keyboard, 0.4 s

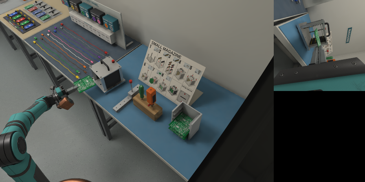R -485 1035 940, 84 0 55, 0 -100 0, 0. Base. Camera 1142, -6 76 65, 100 8 0

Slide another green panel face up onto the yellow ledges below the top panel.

> d10 f2 w11
